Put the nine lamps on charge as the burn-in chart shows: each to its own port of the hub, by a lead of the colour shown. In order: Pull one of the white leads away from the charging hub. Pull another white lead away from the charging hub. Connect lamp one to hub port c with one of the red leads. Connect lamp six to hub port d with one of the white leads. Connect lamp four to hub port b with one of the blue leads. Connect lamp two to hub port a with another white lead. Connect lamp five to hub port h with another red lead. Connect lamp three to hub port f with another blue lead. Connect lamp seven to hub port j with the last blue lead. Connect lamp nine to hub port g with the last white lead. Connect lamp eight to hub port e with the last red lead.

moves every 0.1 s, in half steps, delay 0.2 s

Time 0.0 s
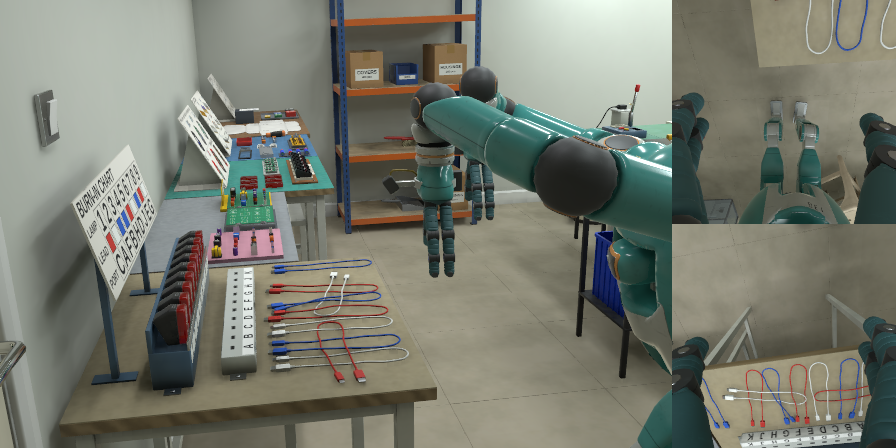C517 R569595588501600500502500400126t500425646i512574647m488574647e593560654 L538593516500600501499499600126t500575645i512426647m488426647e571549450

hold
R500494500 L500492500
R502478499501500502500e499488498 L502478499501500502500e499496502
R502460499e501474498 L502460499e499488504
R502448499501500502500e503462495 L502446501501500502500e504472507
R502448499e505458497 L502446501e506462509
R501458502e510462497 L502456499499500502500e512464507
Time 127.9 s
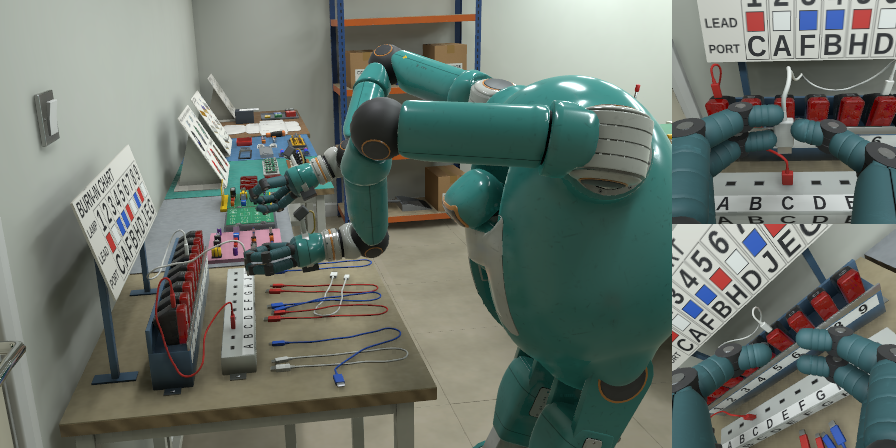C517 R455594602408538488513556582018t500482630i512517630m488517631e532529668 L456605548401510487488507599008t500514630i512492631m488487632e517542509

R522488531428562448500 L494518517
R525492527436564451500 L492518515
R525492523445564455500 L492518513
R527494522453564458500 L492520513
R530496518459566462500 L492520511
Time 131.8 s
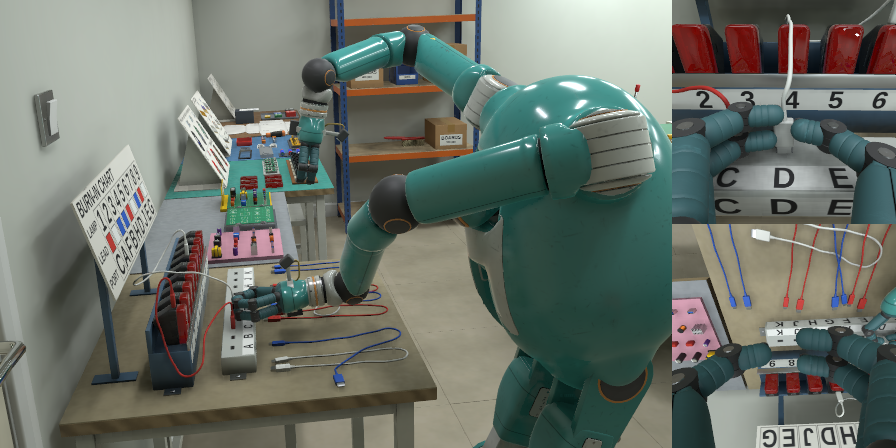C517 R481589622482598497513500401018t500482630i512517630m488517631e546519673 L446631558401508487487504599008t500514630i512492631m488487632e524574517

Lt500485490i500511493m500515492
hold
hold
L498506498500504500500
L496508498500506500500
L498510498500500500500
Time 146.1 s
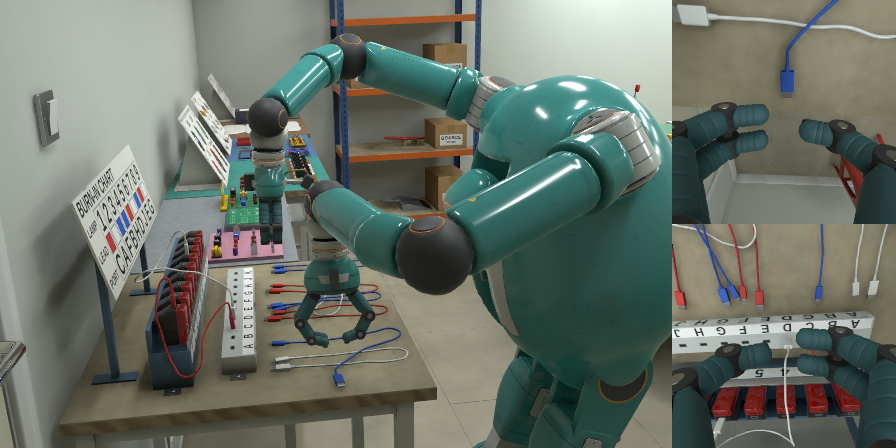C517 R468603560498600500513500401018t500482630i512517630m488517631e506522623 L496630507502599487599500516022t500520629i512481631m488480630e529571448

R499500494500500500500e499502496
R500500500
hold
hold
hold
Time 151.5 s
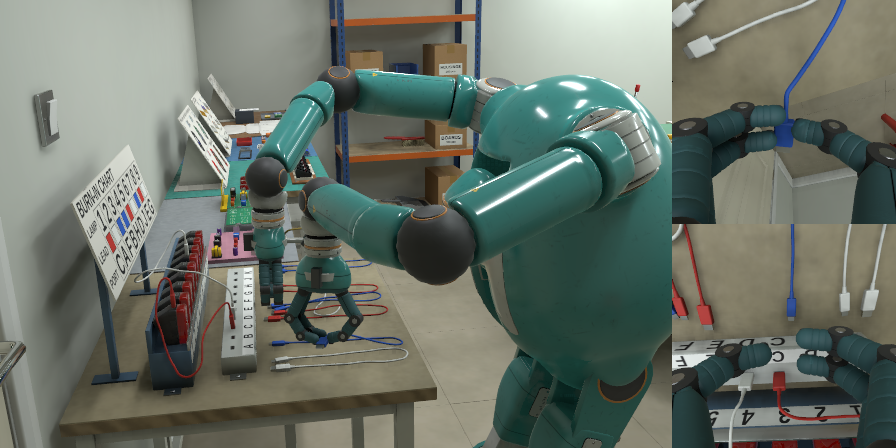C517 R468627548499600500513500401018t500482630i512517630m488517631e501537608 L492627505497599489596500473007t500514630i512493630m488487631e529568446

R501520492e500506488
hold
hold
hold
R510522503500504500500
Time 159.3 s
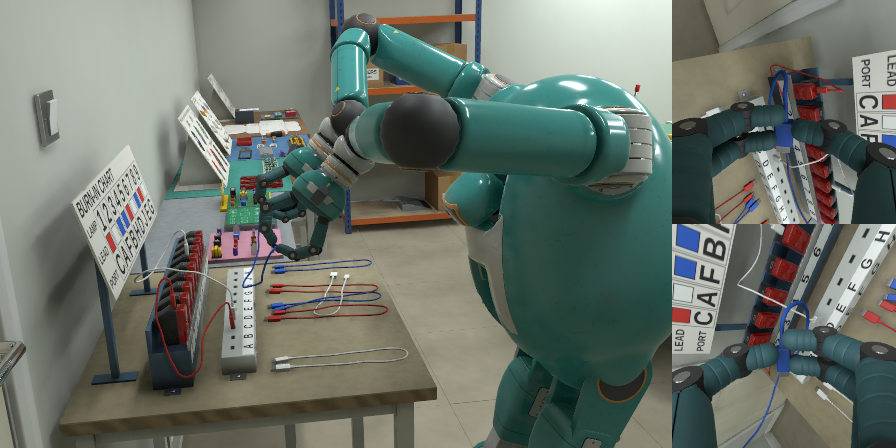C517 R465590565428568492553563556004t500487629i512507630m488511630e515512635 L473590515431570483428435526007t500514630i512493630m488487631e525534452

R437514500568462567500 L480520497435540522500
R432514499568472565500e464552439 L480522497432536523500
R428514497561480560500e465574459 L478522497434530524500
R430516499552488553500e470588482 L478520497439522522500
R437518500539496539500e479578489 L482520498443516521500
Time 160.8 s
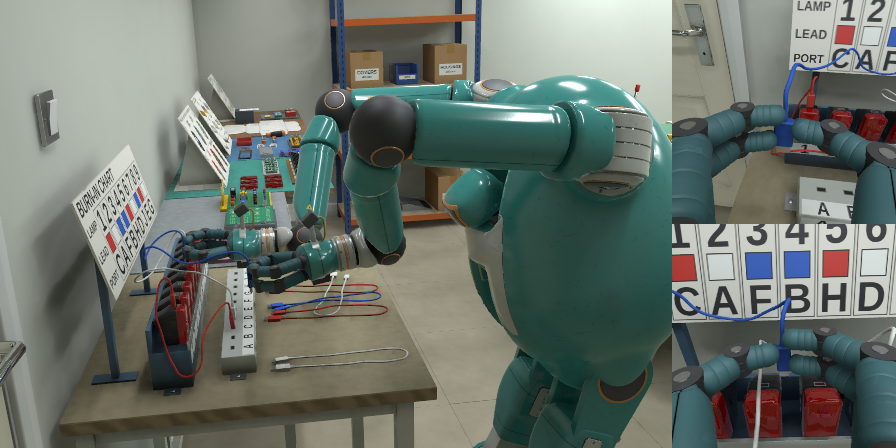C517 R425606562401499488488498599004t500488629i512507631m488511631e500549615 L462599514403512478478502597007t500514630i512493631m488487631e517538476

R501498476
R502500486
R501500496
hold
hold
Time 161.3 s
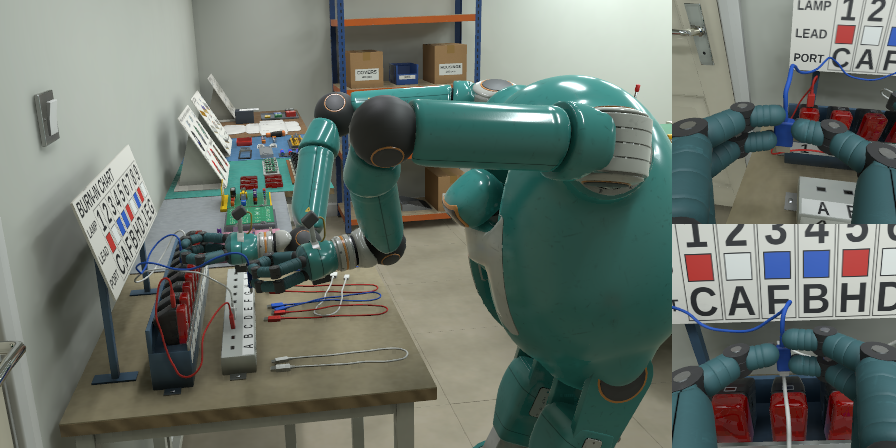C517 R425606556401499488488498599004t500488629i512507631m488511631e500550611 L462600514403512478478502597007t500514630i512493631m488487631e517538476

hold
R497502508502500500500
R496506514504502501500
R496510512
R499512506
R500512502
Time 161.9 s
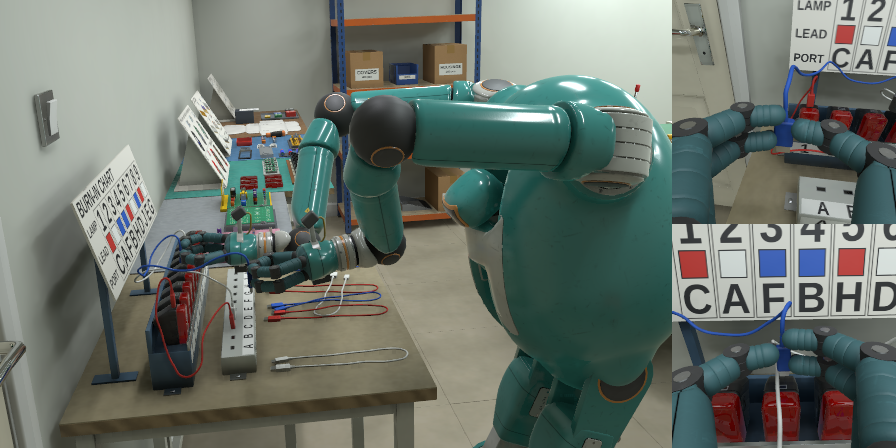C517 R425606558401499489489496599004t500488629i512507631m488511631e500550611 L462599514403512478478502597007t500514630i512493631m488487631e517538476

R500510500
R500506498
R501502496
R501500490
R502500486
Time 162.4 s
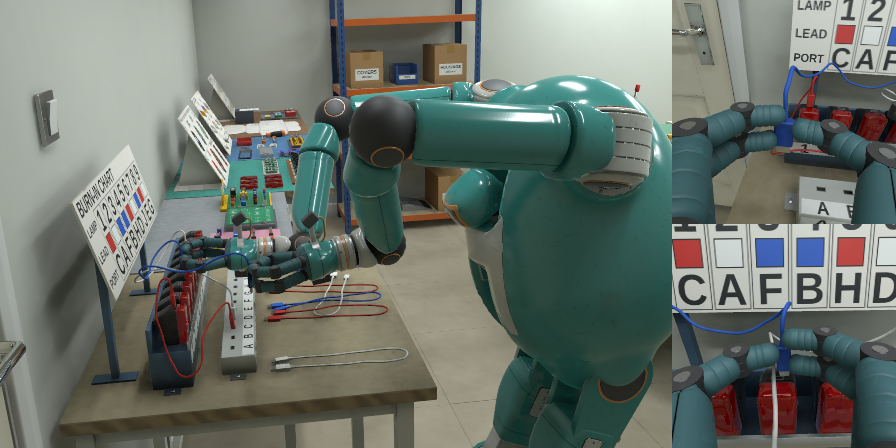C517 R425609558401499489489496599004t500488629i512507631m488511631e500552611 L462600514403512478478502597007t500514630i512493631m488487631e517538476

R502500484
R502500484
R502500486
R502500488
R501498494
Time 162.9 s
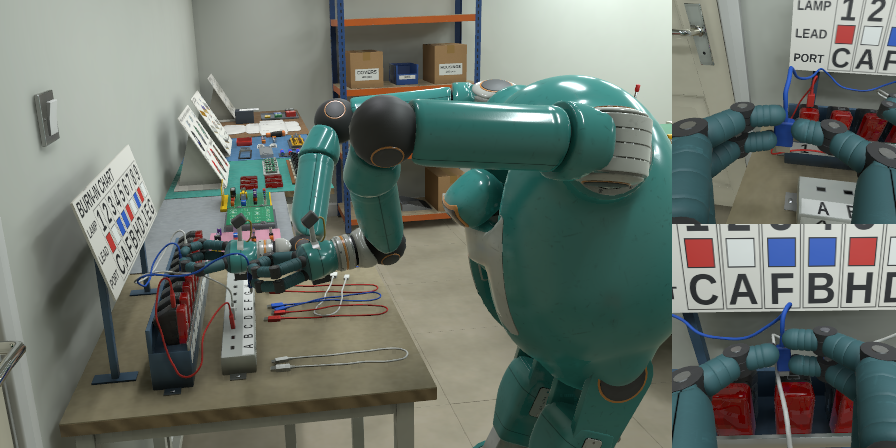C517 R425609555401500489489496599004t500488629i512507631m488511631e500553609 L462599514403512478478502597007t500514630i512493631m488487631e517538476

R500496500
R499494506
R499492510
R498490512
R498488512500500502500
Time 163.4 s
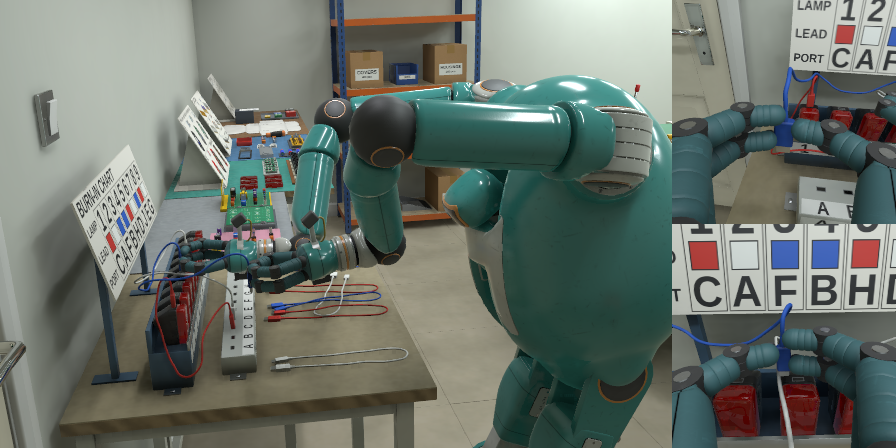C517 R425608554401499489489496599004t500488629i512507631m488511631e500553608 L462600514403512478478502597007t500514630i512493631m488487631e517538476

R499490510
R499492508
hold
hold
hold
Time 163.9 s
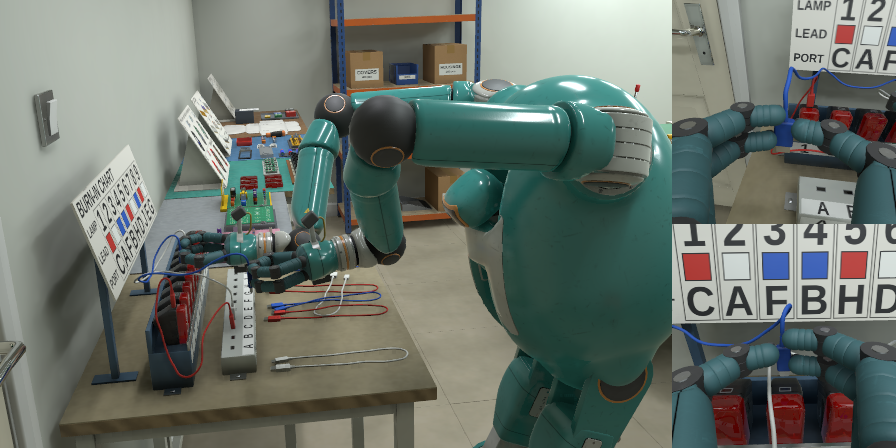C517 R425605557401499489489496599004t500488629i512507631m488511631e500550611 L462600514403512478478502597007t500514630i512493631m488487631e517538476

R500506500
R500512502
R500514502
R500512500500500502500
R500512500
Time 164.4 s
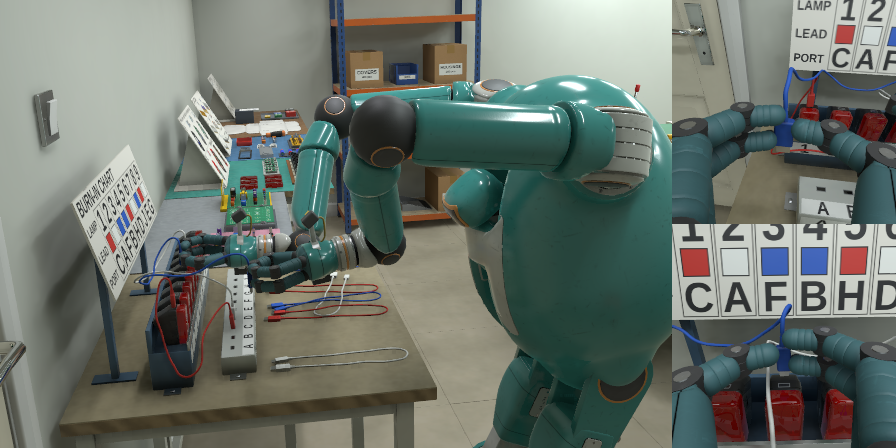C517 R425607557401499489489496599004t500488629i512507631m488511631e500551611 L462600514403512478478502597007t500514630i512493631m488487631e517538476

R500512500
R500508500
R500506500
hold
R500504500
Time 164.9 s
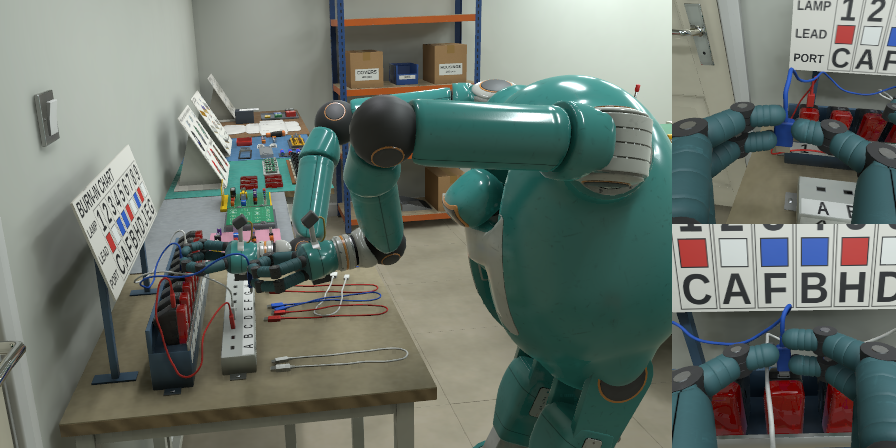C517 R425610557401498489489496599004t500488629i512507631m488511631e500554610 L462599514403512478478502597007t500514630i512493631m488487631e517538476

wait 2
R500504500500498498500
R498506502500494498500
R498508502500494500500
R502510500500502502500
R502510500500508502500
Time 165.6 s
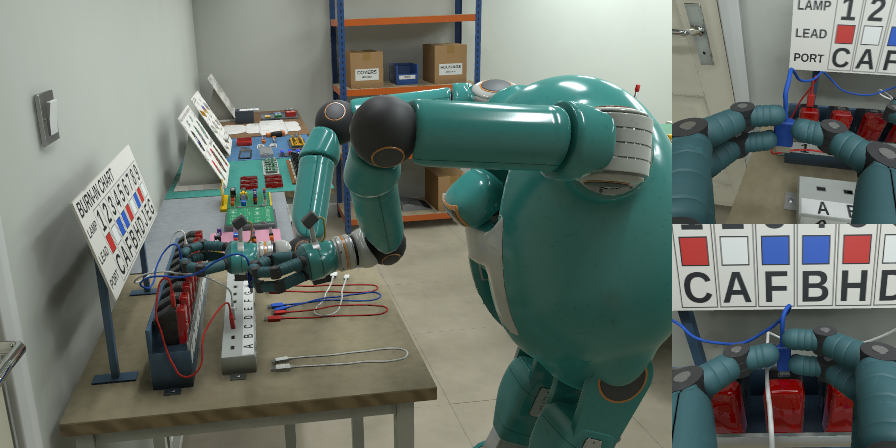C517 R425610557401498487487496599004t500488629i512507631m488511631e500554610 L462600514403512478478502597007t500514630i512493631m488487631e517538476

R500512500500510498500
R498514500 L500500500
R498514502501498494500
R500516502501492494500
R500514502500490500500
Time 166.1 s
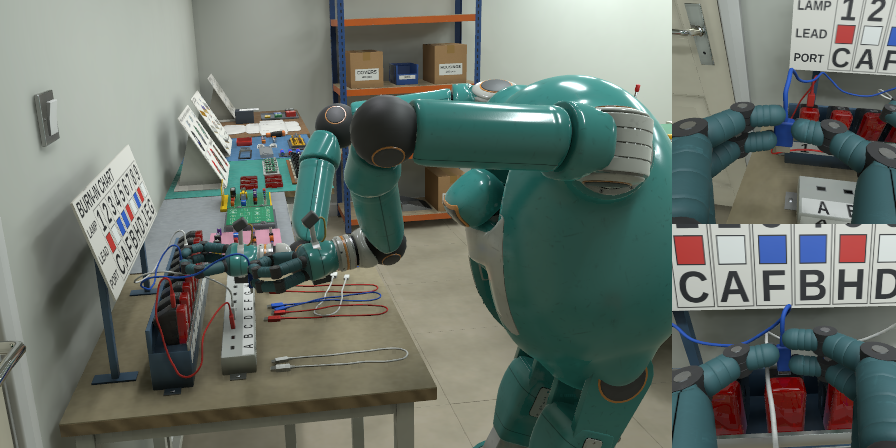C517 R425610557400497491491496600004t500488629i512507631m488511631e500556608 L462600514403512478478502597007t500514630i512493631m488487631e517538476

R500514502
R500514502500502500500
R500514500502506498500
hold
hold
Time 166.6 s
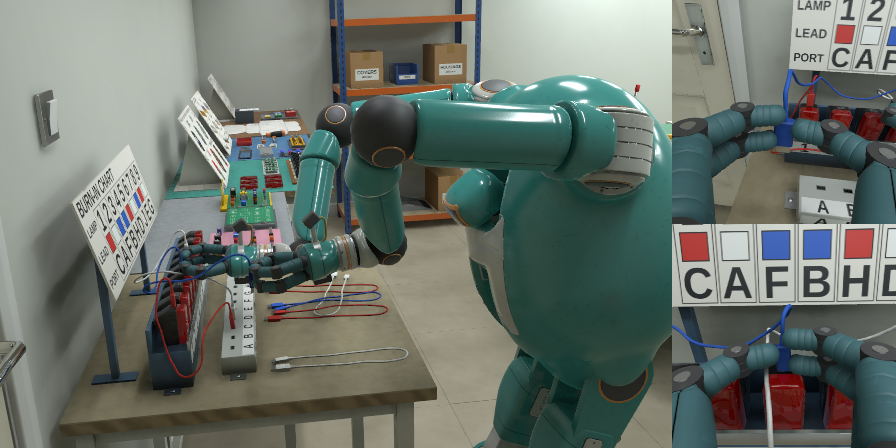C517 R425611557401497487487496599004t500488629i512507631m488511631e500556610 L462600514403512478478502597007t500514630i512493631m488487631e517538476

R500508500500500498500t500513492i500488493
R500504500t500509495i500493495m500492496
R500502500t500501498i500503498m500500498
R502500500t500495501i500509499m500506500
Rt500493501i500510500m500507500
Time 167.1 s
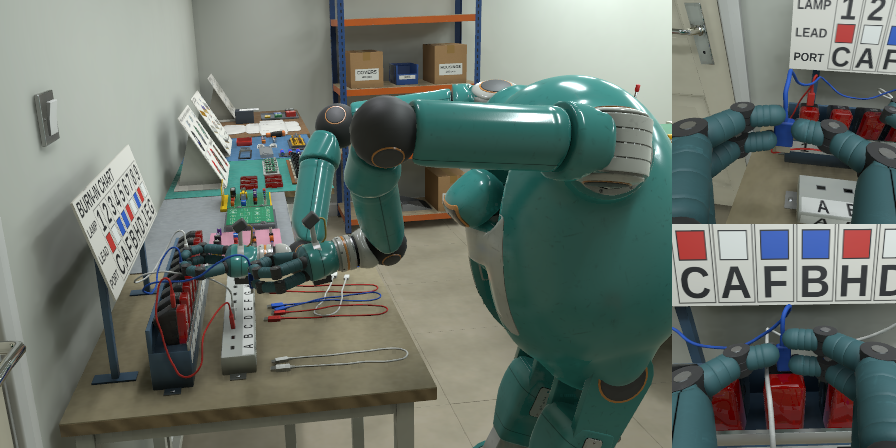C517 R425611557401498489489496599004t500488629i512507631m488511631e500556609 L462600514403512478478502597007t500514630i512493631m488487631e516538476

R504498501m500506501
R512496502t500497500m500503500
R520494503i500501500
R530492504
R538490505m500499500e501482506
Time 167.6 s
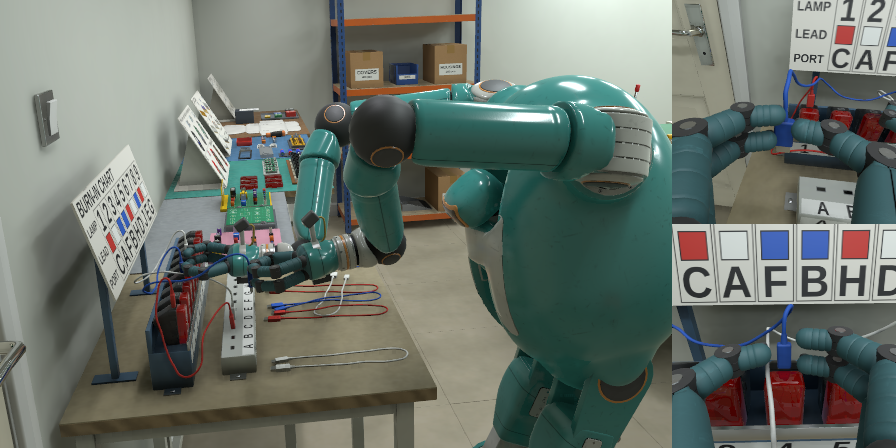C517 R426611557401498489489496599019t500481630i512517631m488518631e500555610 L462599514403512478478502597007t500514630i512493631m488487631e517538476

R543484510498500498500t500501500 L500504502
R545480514495500495500 L499504504
R546478522491500491500 L497506508
R547472528487500488500 L496506512
R546468534484502484500 L496508514
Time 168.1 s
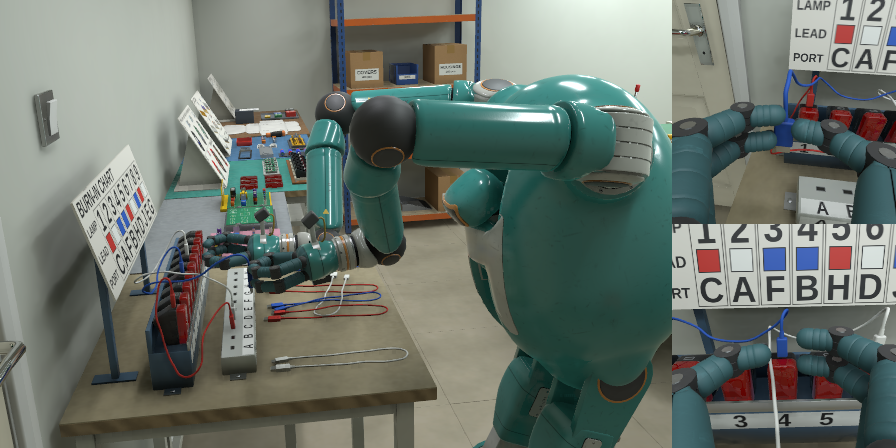C517 R435607559401499488488497599019t500481629i512517631m488517630e500549614 L462600514403512478478502597007t500514630i512493631m488487631e517538477

R546470536480502481500 L496510516
R544474536479502479500 L495512520
R540478535475504477500 L493514521
R536480537463508473500 L493514523
R531482538452512467500 L493516523
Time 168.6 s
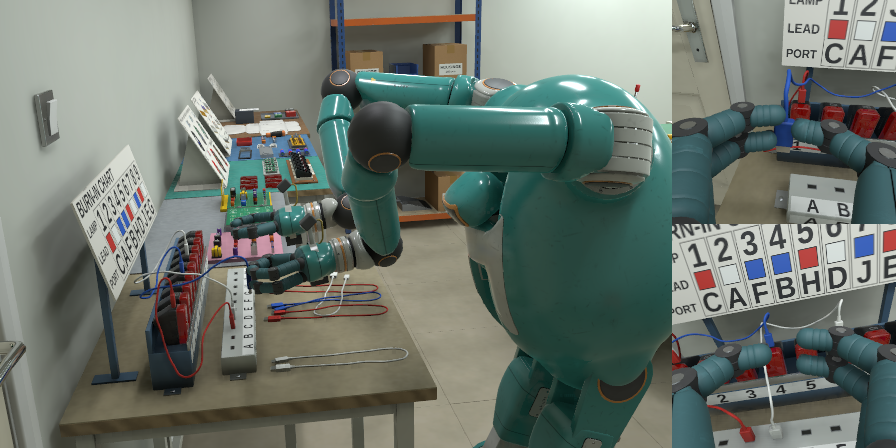C517 R450599569402514489491515598018t500482629i512517631m488517630e504538629 L461602518403512477478502597007t500514630i512493631m488487631e516541480

R527482540441520460500 L491516525
R525484542429528454500e551470575 L491516525
R523484541422538449500e553470569 L493518525
R523484541418548447500e555474562 L491520525
R523488539420556447500 L491522523
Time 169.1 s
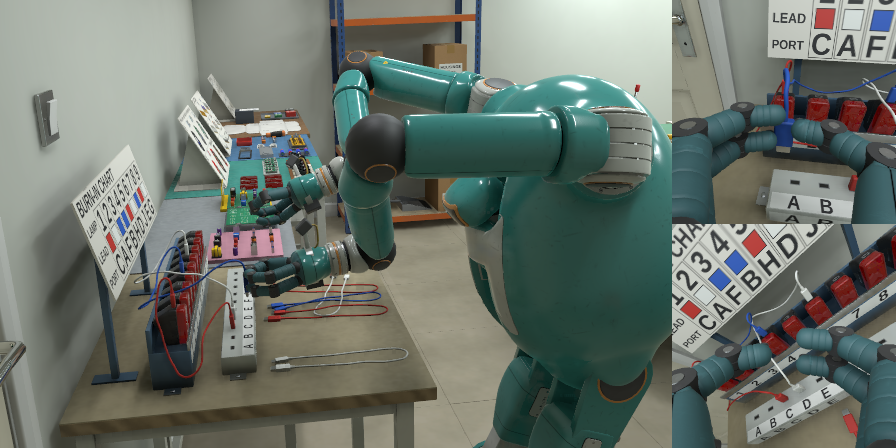C517 R458594580410542490519560578018t500482629i512517631m488517630e515531649 L458606525403512477477502597007t500514630i512493631m488487631e515545486

R521486537426562450500 L491518523
R522490533435564453500 L491520521
R525492527445564457500 L489520519
R529494524453564460500 L490520517
R531496524459564462500 L490520517
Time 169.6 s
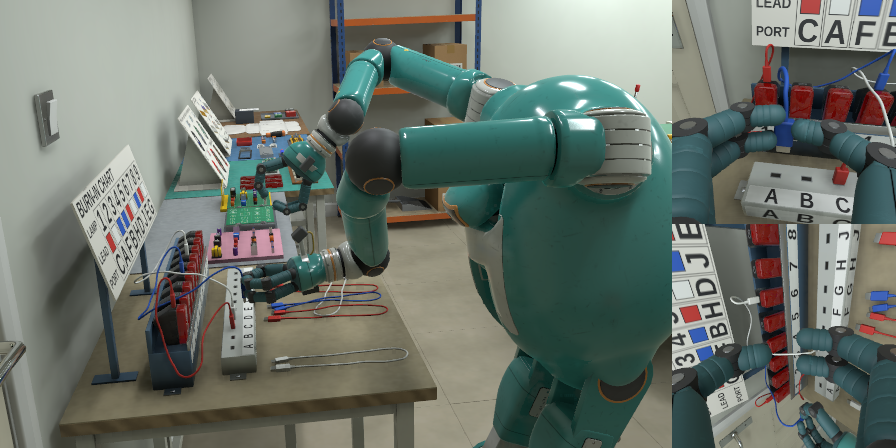C517 R465591590433574492574567500018t500482629i512517631m488517630e527526662 L456612531403512477477502597007t500514630i512493631m488487631e515551492

R531496522462568463500e513486506 L490522513
R533496523466572463500 L489524511
R534496521470572466500 L487528510
R532498518476568469500 L485534510
R528498516482562471500 L483532508
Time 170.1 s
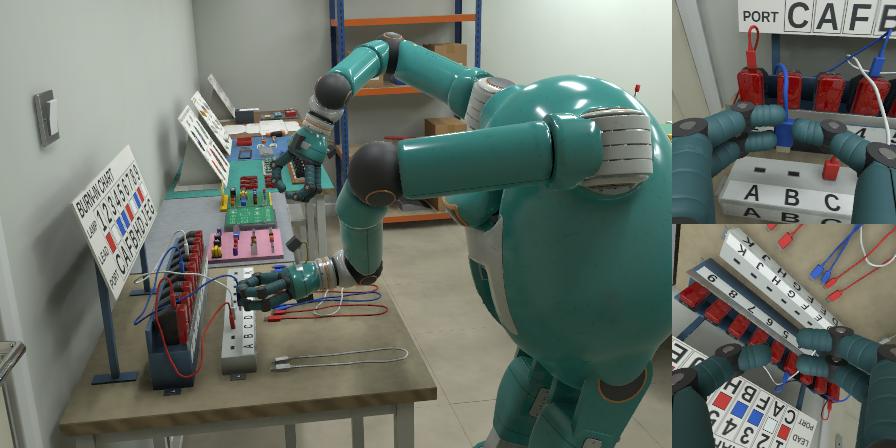C517 R474590597458591495567527431018t500482629i512517631m488517630e532523665 L453617535403512477477502597007t500514630i512493631m488487631e516557497

R526498514485556476500 L485530508
R523498511490546481500 L487524504
R517500508496534485500 L492518503498500500500
R508500503497518494500 L494510501
R502500500498504498500
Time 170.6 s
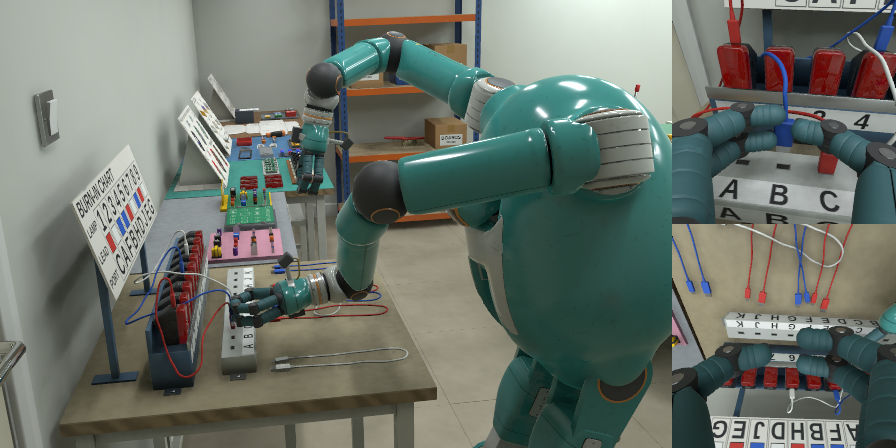C517 R483589601480598497521501402018t500482629i512517631m488517630e533522666 L449626537403512477477502597007t500514630i512493631m488487631e517565500

hold
hold
L502506500
L502512500
L502516500502498500500
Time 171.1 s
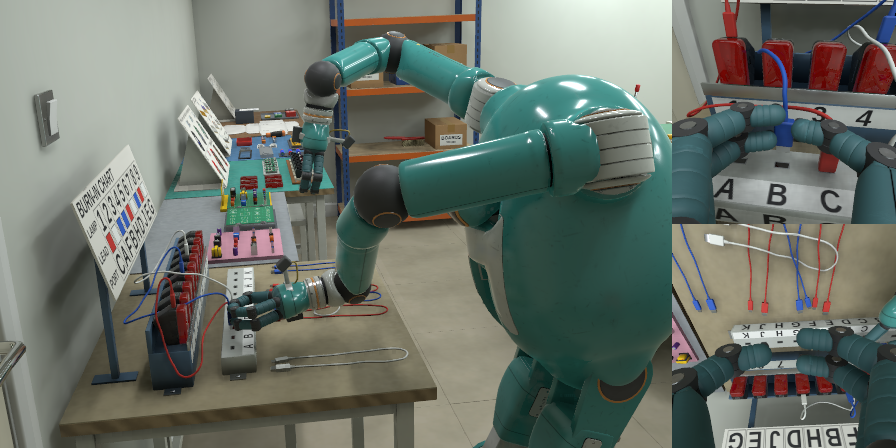C517 R484589601483598497513499401018t500482629i512517631m488517630e533522666 L448627538403512477477503597007t500514630i512493631m488487631e518566501

L502516500
L500514498
L500512498
L500508500
L500510500
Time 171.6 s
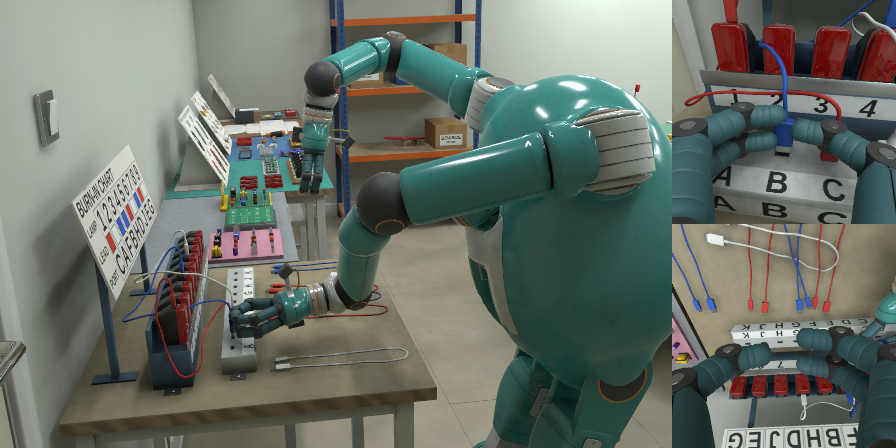C517 R484589601483598497514500401018t500482629i512517631m488517630e533522666 L448631537404512476476502597007t500514630i512493631m488487631e518569502

hold
hold
hold
L498504500498502498500
L496506498498506498500
L498508498500504500500
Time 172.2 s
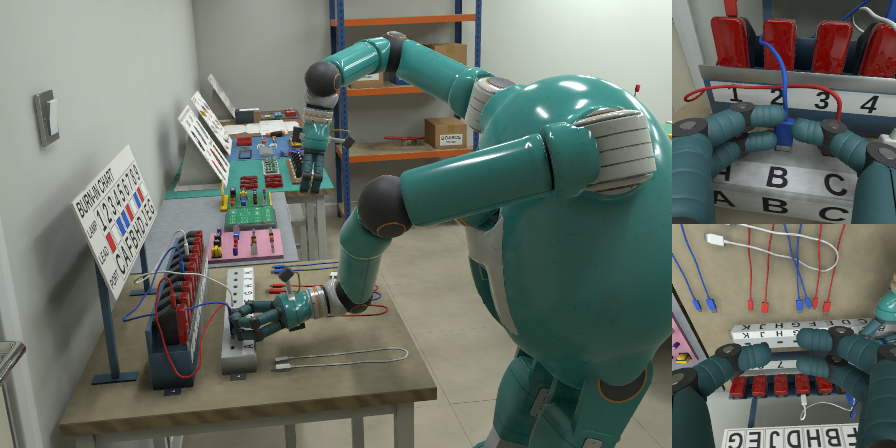C517 R484589601483598497514500401018t500482629i512517631m488517630e533522666 L449632537403511476476501597007t500514630i512493631m488487631e519570502

L500510500500496502500
L500512500500492502500
L498512500500490498500
L498514500501494494500
L498516500501502494500
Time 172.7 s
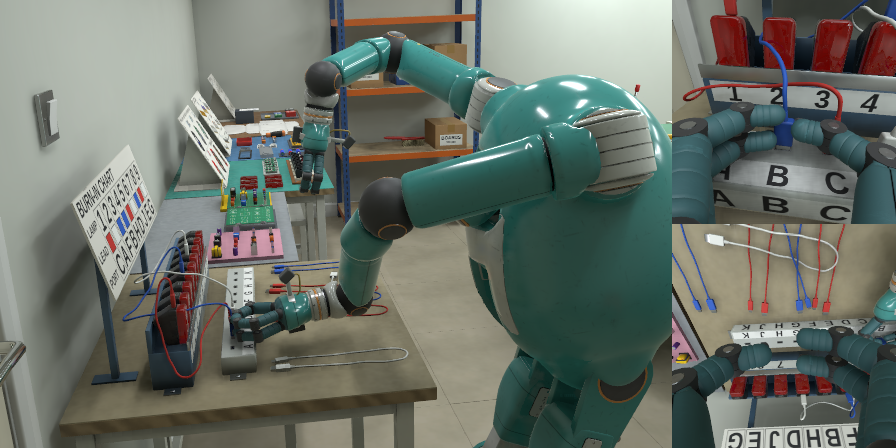C517 R484589601483598497514500401018t500482629i512517631m488517630e533522666 L449632537403510476476501597007t500514630i512493631m488487631e519572503

L498520498501508496500
L498520498498510498500
L498516500498506500500
L498516500500498500500
L498516500500494498500
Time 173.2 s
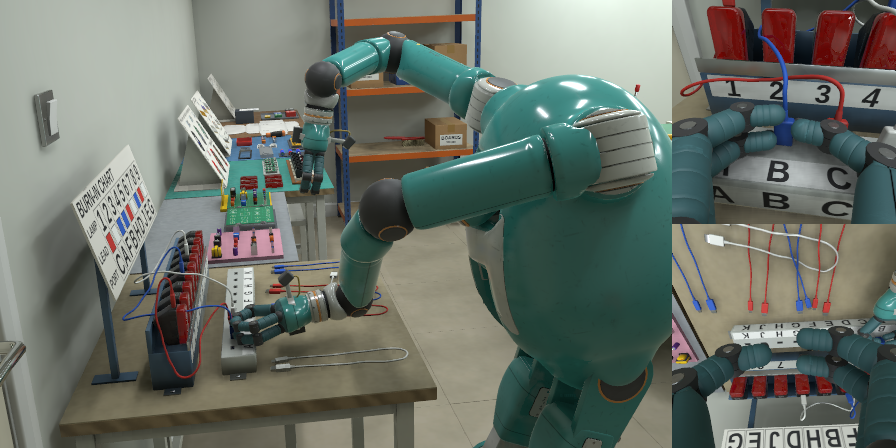C517 R484589601483598497514500401018t500482629i512517631m488517630e533522666 L448634537403512479479502598007t500514630i512493631m488487631e519572502

hold
hold
L500508500i500512493
L502502500t500490493i500507495m500509495
Lt500499498i500496498m500500498
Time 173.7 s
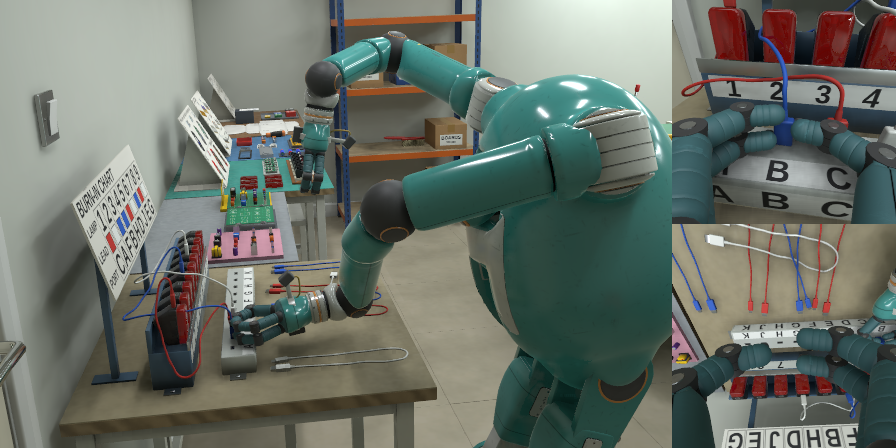C517 R484589601483598497514500401018t500482629i512517631m488517630e533522666 L448634537403511477477501597007t500514630i512493631m488487631e519572502

L504500501t500506501i500489500m500494500
L506500501t500507501i500488500m500493500
L508496503t500507501
L519494507t500503499i500496500m500498500
L533490508t500500499
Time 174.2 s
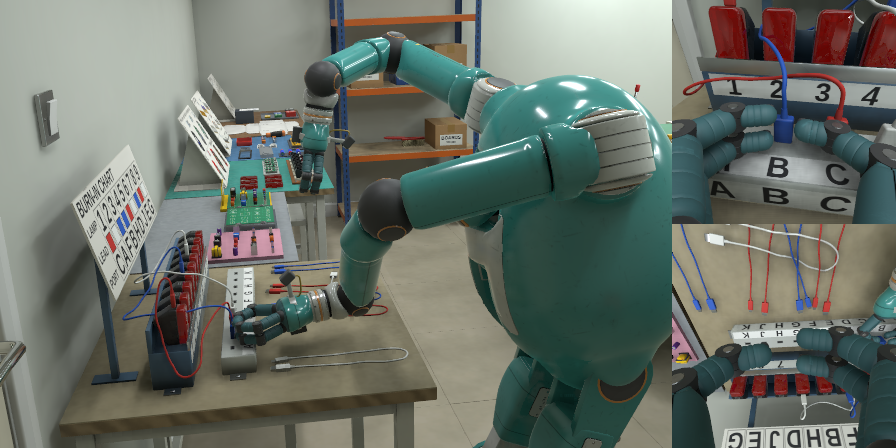C517 R484589601483598497514500401018t500482629i512517631m488517630e533522666 L449634538404512477477502597014t500517630i512487630m488484630e519572502

L541484507
L544476506502498500500
L545464498508498497500
L545452492515498494500
L544442488521496491500
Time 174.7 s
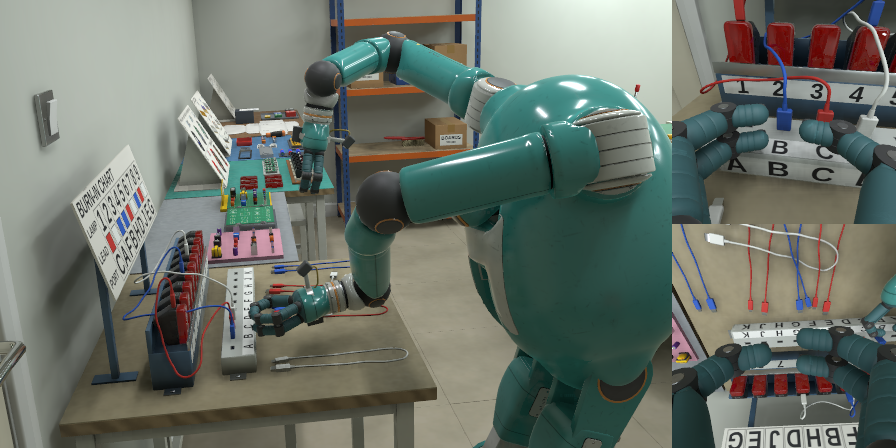C517 R484589601482598497514500401018t500482629i512517631m488517630e533522666 L458629539404513477477501597023t500520629i512481630m488481631e518568502

L541440483526494489500
L529446482530492488500
L516456482534490486500
L507464479544486486500
L501468478557480483500
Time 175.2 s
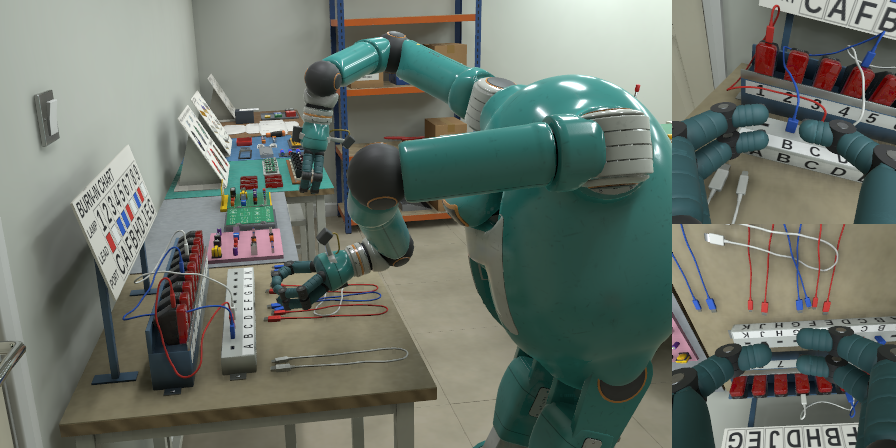C517 R484589601482598497514499401018t500482629i512517631m488517630e533522666 L470615536406526477472483595023t500520629i512480630m488481631e515555490

R500500500502502500500 L499472476571468479500
L499474476584456477500
R499502496500500498500 L497476477588446475500
R495506493500498498500 L495480477586438475500
R489508489500498498500 L495484479580430474500
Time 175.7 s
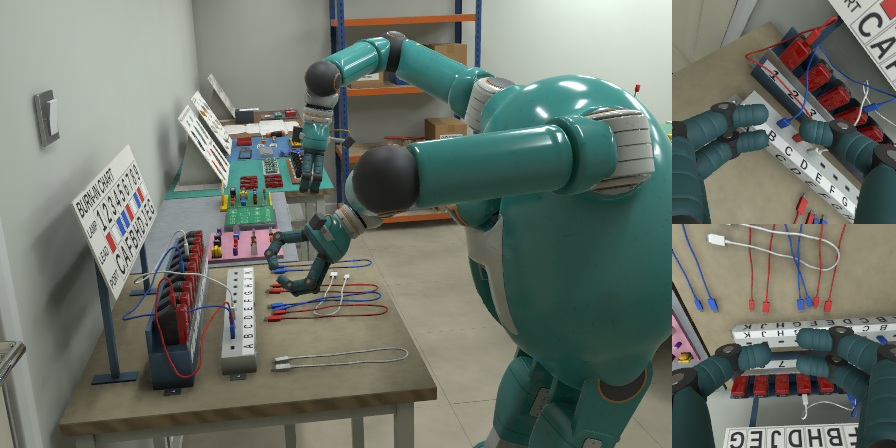C517 R484589601482598498513500401018t500482629i512517631m488517630e533522666 L471606530419556480445442560023t500520629i512480630m488481631e517554469

R486510482500498498500e479496479 L494488481572426475500
R483514476501496496500 L494496485561426478500
R482516471503496494500 L496506487553426479500
R480518469503496494500 L495518489549422478500
R476520465501494494500 L495532491545418478500
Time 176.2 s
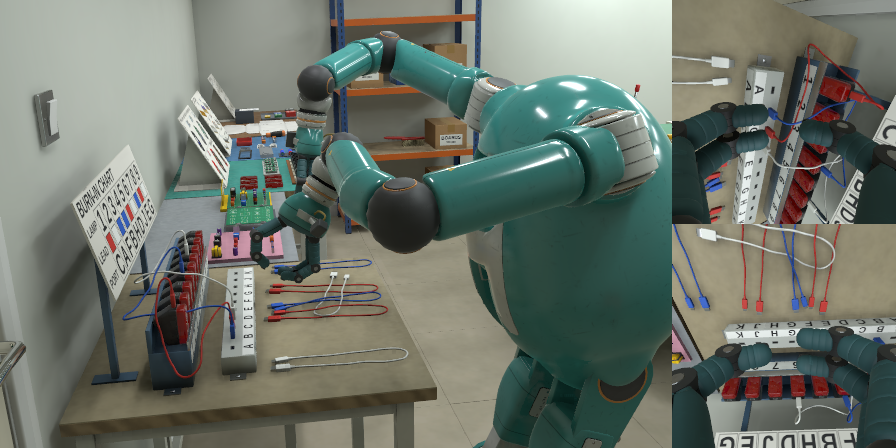C517 R481592597485599498515500401018t500482629i512517631m488517630e528522662 L470603524447584488422447467023t500520629i512480630m488481631e521563460

R475520462501494494500 L495542491537416479500
R475520462501494496500 L495546491531420480500e506536515
R475520462501494496500 L497550494524430483500
R473520462501496494500 L497550494518442486500
R475520462501496494500 L499550496511458489500
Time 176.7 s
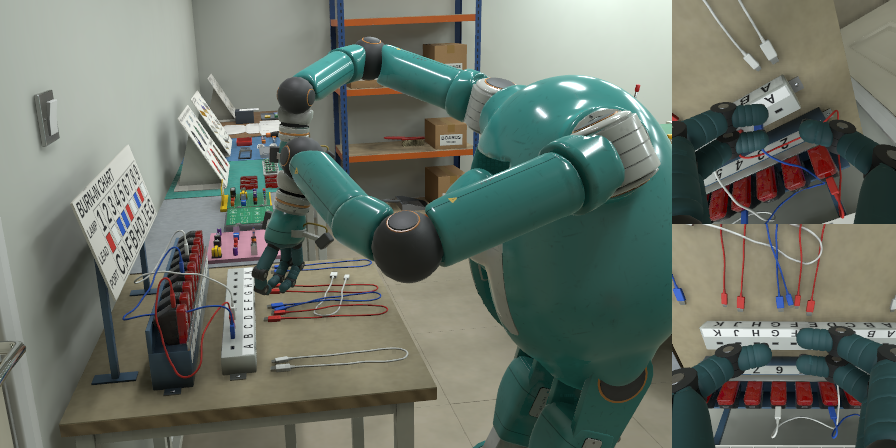C517 R475597588491600499520501402018t500482629i512517631m488517630e518525652 L470612522474596494467486406023t500520629i512480630m488481631e523574463

R476520465501494494500 L499550496507470493500
R480518469501496496500 L499550496507476495500
R481514473501496496500 L499550496505480495500
R485512478 L500544498503486496500
R488510482500498498500 L500534500502492498500
